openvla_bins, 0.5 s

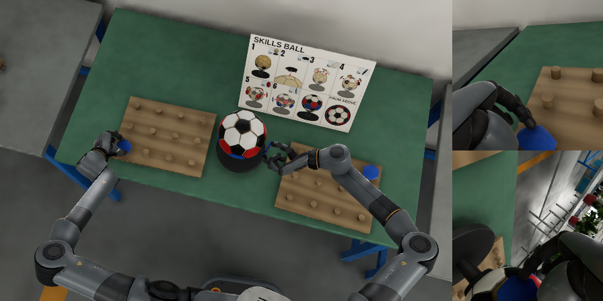R 142 4 1459, -72 -56 40, -60 80 4, 21, tips 17 21 123, 26 71 125, 6 45 65, -13 42 58. L -372 -16 1599, 39 17 90, 41 85 -34, 21, tips 16 -21 124, 26 -71 125, 6 -45 64, -14 -43 57. Base. Camera 2334, 0 -33 -95

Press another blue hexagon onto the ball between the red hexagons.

122 128 136 130 117 132 15 128 129 127 128 127 127 128 128 126 128 129 126 128 128 128 128 128 128 14 128 123 126 128 133 127 128 128 128 128 128 128 128 128 128
